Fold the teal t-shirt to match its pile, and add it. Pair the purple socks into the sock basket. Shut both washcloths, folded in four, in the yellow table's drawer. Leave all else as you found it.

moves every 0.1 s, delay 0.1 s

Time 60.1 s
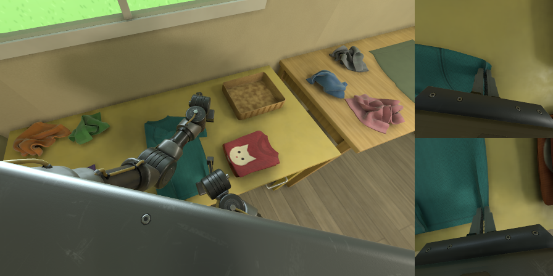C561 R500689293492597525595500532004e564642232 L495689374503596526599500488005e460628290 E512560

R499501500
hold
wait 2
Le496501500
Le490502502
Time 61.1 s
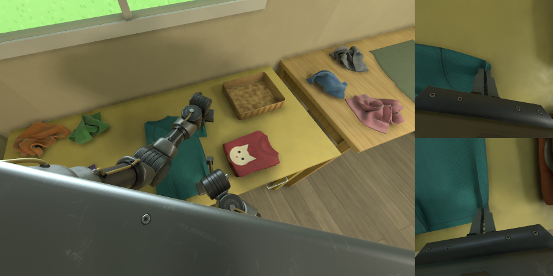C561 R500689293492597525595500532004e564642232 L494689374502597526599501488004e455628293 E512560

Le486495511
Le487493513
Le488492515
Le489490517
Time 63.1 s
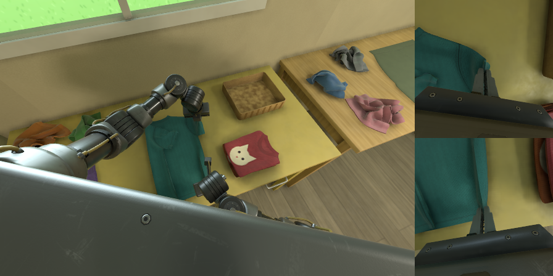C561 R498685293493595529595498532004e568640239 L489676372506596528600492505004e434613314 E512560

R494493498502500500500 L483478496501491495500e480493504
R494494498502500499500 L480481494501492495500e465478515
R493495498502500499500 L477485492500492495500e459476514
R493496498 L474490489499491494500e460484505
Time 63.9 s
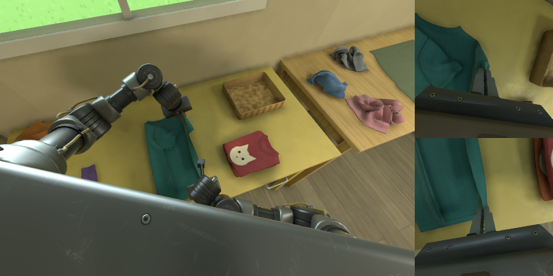C561 R494681291495594534595494531004e568637250 L472663366513594532593477529004e410607315 E512560

R493501498500500498500 L473506491499491494500
R493502497 L474510491500491493500
R493502497499500498500 L476512491500492493500
R493503497499500498500 L477515491499492494500
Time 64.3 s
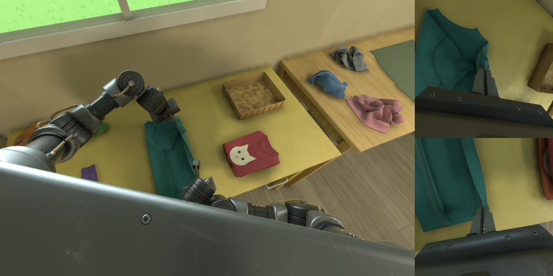C561 R491681290497594534595491531004e565636252 L461665362517593533586470540004e398608307 E512560

R494504497499500498500 L479518492499492494500
R495505498498500498500 L481521493499492494500
R495506498498500498500 L483523494499492494500
R495507498498500497500 L485524495499492494500
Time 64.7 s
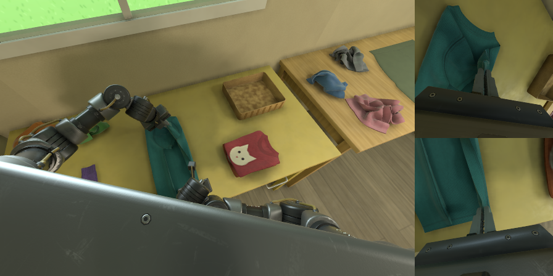C561 R488683289500595532594489532004e561636252 L452672359522592533578463550004e388611298 E512560

R496506499 L487525495499492494500
R497506499498500498500 L490524496499493494500
R499505499498501498500 L494520497499494495500
R499504499 L497514499499496497500
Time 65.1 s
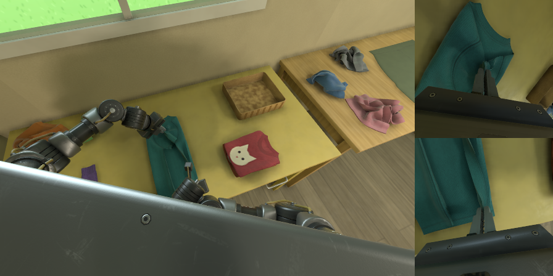C561 R486686288503595530594487532004e557637251 L447682357526590534569458559004e384614289 E512560

L499507500500498498500
L500502500
hold
hold
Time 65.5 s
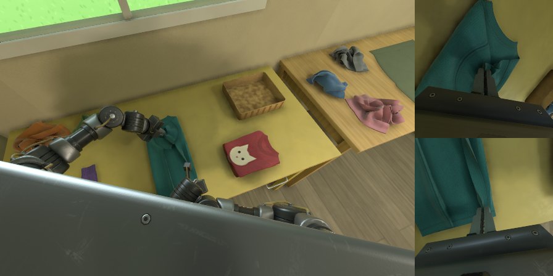C561 R486687288505596529594486531004e556637250 L445686357527590535566456561004e384616287 E512560

hold
hold
hold
L501500500
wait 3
R499500500500500501510 L499499499499501503510
R499500500499500502523 L498498498499502507523
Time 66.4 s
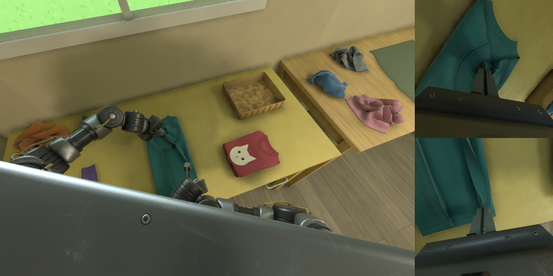C561 R486687288505596529594486531004e556637250 L446686357527590535566456561004e384616287 E512560

R498500499499500502500 L498497498498503509500
R498500499499500502518 L499498497498503509536
R498499499499500502500 L498498498498503508500
R498500499499500502500 L497498498499503507500
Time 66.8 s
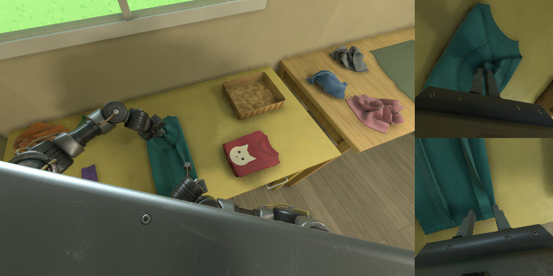C561 R485687288502596528594489531040e556637248 L445685356518593532573466559015e386615290 E512560

L498498499499502505500
R500500500500500501500
hold
hold
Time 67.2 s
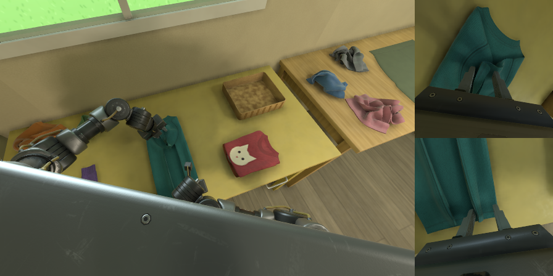C561 R485687288500596527595491531040e556638247 L444684356513594530576471558040e388615293 E512560

L500500500
hold
hold
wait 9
Re503501496
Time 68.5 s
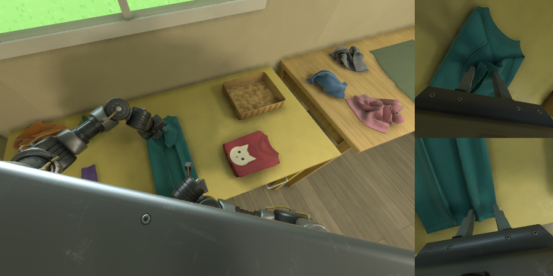C561 R485687288500596527595491531040e556638247 L444684356513594530576471558040e388615293 E512560

hold
R500500500
R498500499500500501500 L500500498499501503500
R496500498499500502500 L498500496498502506500
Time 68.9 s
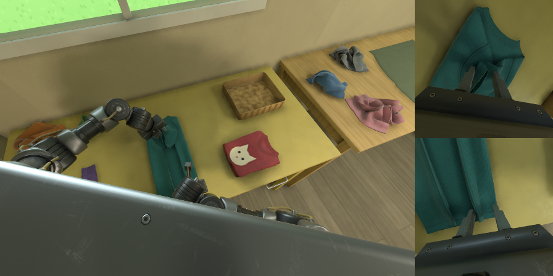C561 R484687288500596527595491531040e556638246 L444684356513594530576471558040e388615293 E512560

R493500497499500504500 L496500493497502510500
R490500496498500505500 L492501490497503513500
R486500495498500505500 L488500487497504512500
R484500494499500504500 L483500486497504509500
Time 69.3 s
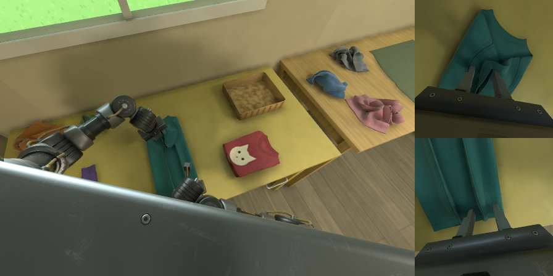C561 R481687287494597525595497532040e555639243 L442685353500596527582484556040e391615296 E512560

R482500494 L478501484498503506500
R483501494 L476502484499503504500
R486500495 L475502485500503503500e478492489
R489499496501500501500 L476500486501504503500
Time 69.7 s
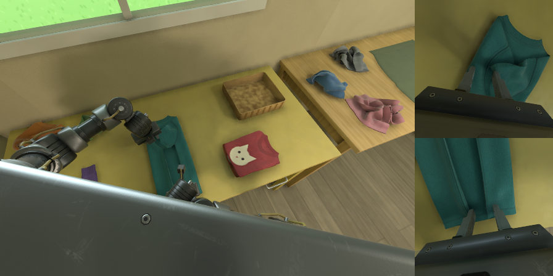C561 R474687285492597525595500532040e550639241 L433685346494597525585492552040e388613295 E512560

R493495500504500502500e505498511 L479495487503507505500
R495489502507500503500 L483489489506510507500
R498482504509500503500 L484482492507511508500
R498479503509500503500 L486478493507510507500
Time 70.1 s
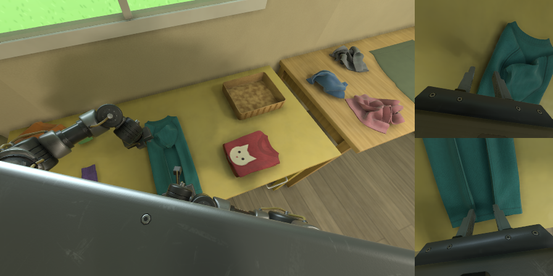C561 R471684284490594531595500531040e551638245 L425682342490594531591496542040e379610290 E512560

R498480504507500503500 L490479495506508506500
R499485503505499502500 L493484496504506504500
R500491502 L497491499502504502500
L499496500501501501500
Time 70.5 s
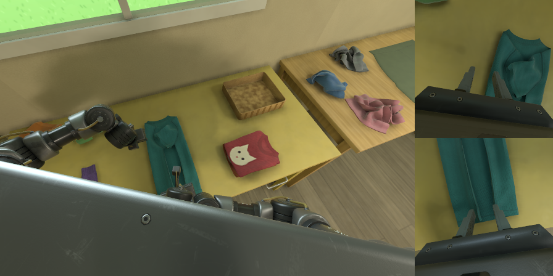C561 R471677286487591540595500532040e555635254 L421674340487591540595499532040e374606288 E512560

hold
L500500500
hold
hold
R503500499500499500500 L504500497500504500500
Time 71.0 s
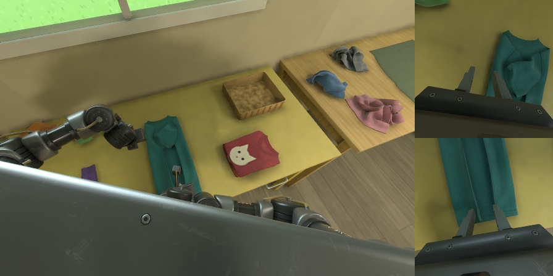C561 R471676286487591540595500532040e555635254 L421674340487591540595500532040e373605288 E512560

R507500499501497500500 L509499495500507501500
R512499500501495499500 L514499492501512501500
R515499500501493499500 L518499490502515501500
R517499500501492499500 L519499488502516502500
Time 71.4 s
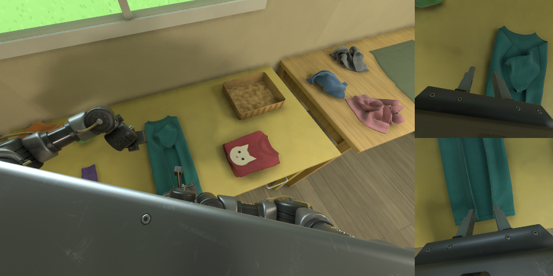C561 R473676286486590540593499536040e558635254 L424674338490590542597500523040e373605287 E512560

R516499499502491499500 L519499488501516502500
R517499500502492499500 L520499488501517501500
R517499500501492499500 L520500488501517501500
R516499499501492499500 L520499488502517501500
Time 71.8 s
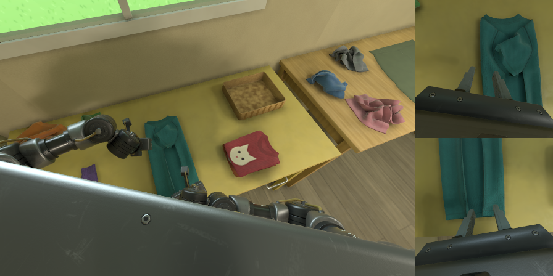C561 R480676286482590540589497546040e566636252 L431674333498589545600503500040e371606284 E512560

R516499499501492499500 L520499488502517501500
R517499500502492498500 L520499488501516501500
R517499500501492498500 L520499488501516502500
R517499501501492499500 L520499488501517502500
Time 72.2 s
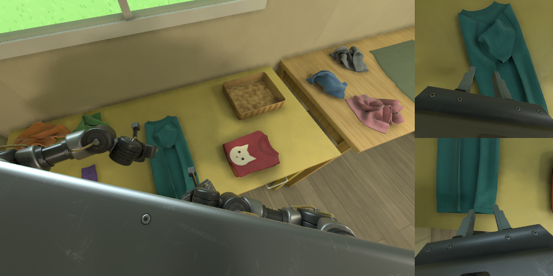C561 R487676285479590539583495556040e573638247 L439674329507588546597505477040e370606280 E512560

R516499499501492499500 L520499488502517501500
R516499499502492499500 L520499488502516501500
R517499499502492499500 L520499487501516501500
R516499500501492499500 L520499488501517501500
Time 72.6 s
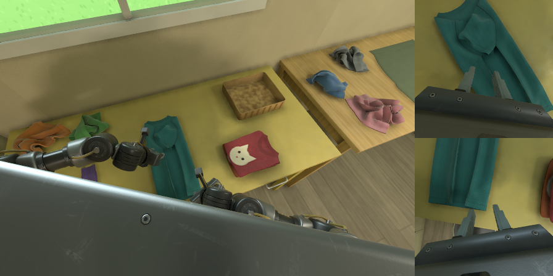C561 R493675285476589538576492565040e578639239 L447674323515588545589508456040e370608278 E512560

R516499500501493499500 L518499489501516501500
R510499500501496499500 L512500491501510501500
Le500499502
L501500500500501500500
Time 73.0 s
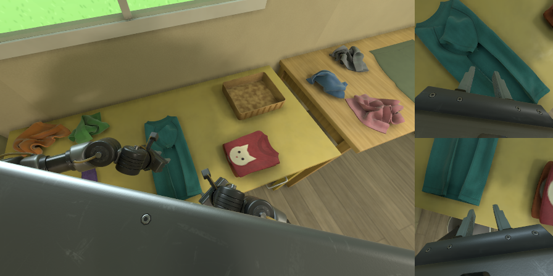C561 R499675285474589537569490572040e580641229 L454673319523587543578510439040e371610277 E512560

R500501500500500500500
R500500500 L500500500
Re496501502
hold
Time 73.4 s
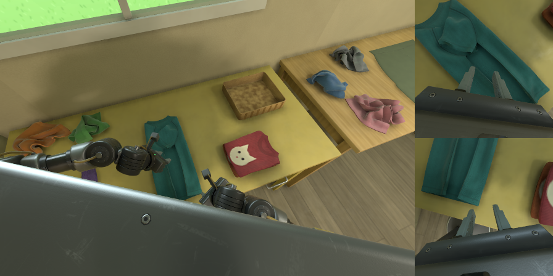C561 R499675285474589537569490572040e581641229 L454673319523587543578510438040e371609278 E512560

Re492501503
Re489501502
Re487502503
Re487502501
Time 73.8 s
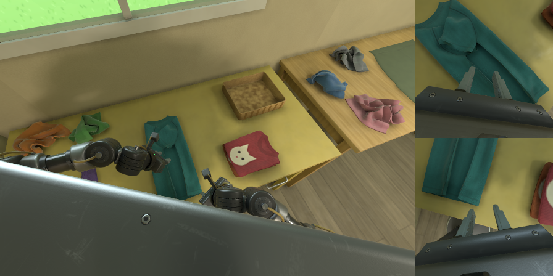C561 R499674285474589538569490572040e579641231 L454673319523587543578510438040e370609278 E512560

Re485502501
R503501499500498500500e487501492 L503500497500503500500
R509500500500495499500e490504473 L510500493501509501500
R513500499501493499500e490503456 L517500489501514501500
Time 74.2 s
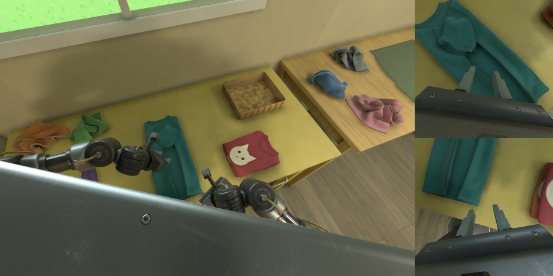C561 R500674285474589537568490572040e574641232 L455673318524587542577510437040e371609278 E512560

R516499498502492499500e487502449 L520499486501516501500
R517498499502492499500e481500449 L520499486502517502500
R517498500502492499500e473496451 L519499487502517502500
R517497501502492498500e467494454 L519500487501516501500
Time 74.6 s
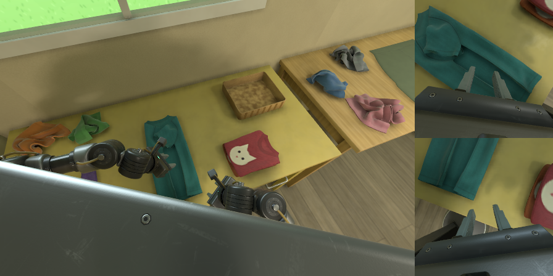C561 R505674285471589535560489579040e567643212 L461673314530587538562513423040e372611279 E512560

R517498500503492498500e462492461 L519500488501516501500
R518497500502492499500e458491467 L519500487501517501500
R519497501502492499500e456490476 L520499487501517502500e512507511
R516498500501494499500e461489482 L515500489501513502500e510507511
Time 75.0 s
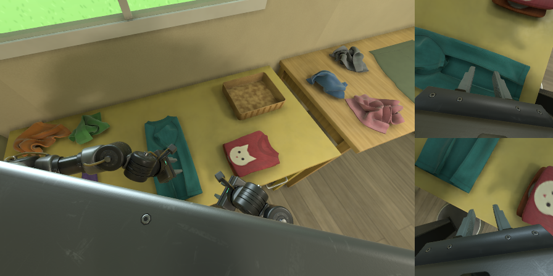C561 R512675284469589534551485585040e550640195 L470673308537587532542515411040e376614280 E512560

R500500500500500500500e500499497 L500500500500500500500
Re520505508
hold
R485493503500504504500e522506512 L493499505499494499500
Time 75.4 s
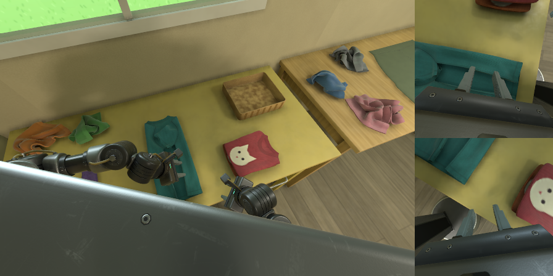C561 R517676283470590533545482588040e539636190 L473673305539588529531517407040e379615282 E512560

R484493503
hold
B500500504
B500500515
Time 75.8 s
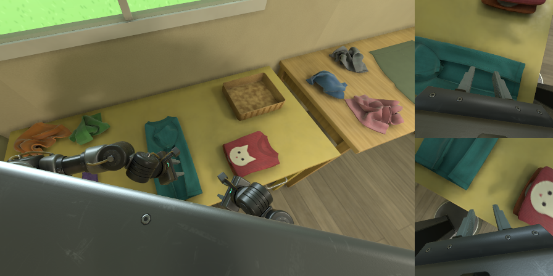C561 R513675284469588534549484586040e544638193 L471674307538587530536516408040e378614281 E512560

B500500530
R499500500 L499500500 B500500545
B500500557
B500500567
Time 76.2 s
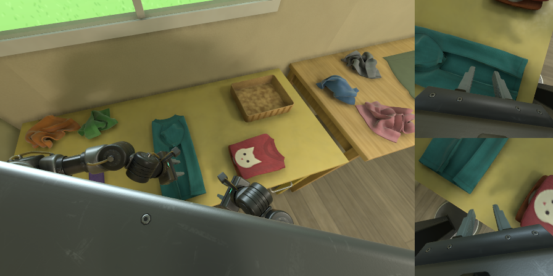C561 R513675284468588534548484586040e544638193 L471674307538587530536516408040e377614281 E512560

L499499499 B500500574
L499499499500499500500 B500500577
B500500577
R499500500 B500500573
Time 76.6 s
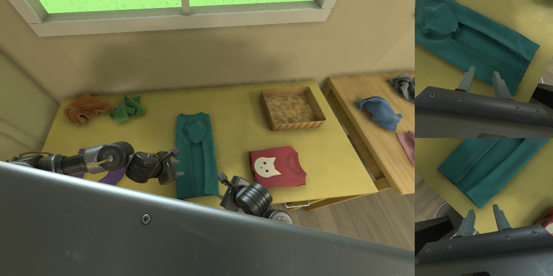C561 R513675284468588534548484586040e544638193 L471674307538587530537516408040e377614280 E512560

B500500567
R501500500 L501500500 B500500558
B500500544
L501500500 B500500531
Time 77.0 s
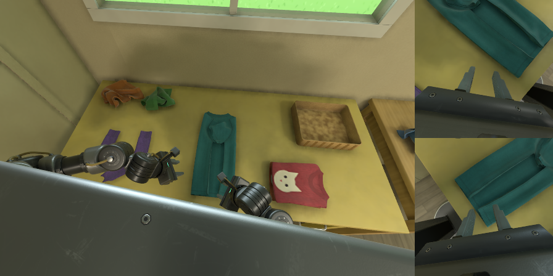C561 R513675284468588534548484586040e545639193 L471674307538587530537516409040e377614280 E512560

B500500516
R501500500 L502500501500501500500
hold
hold
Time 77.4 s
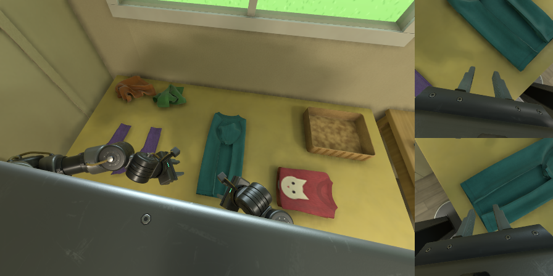C561 R513675284468588534548484586040e544638193 L471674307538587530537516408040e378614281 E512560

hold
hold
hold
R499498503501500500500
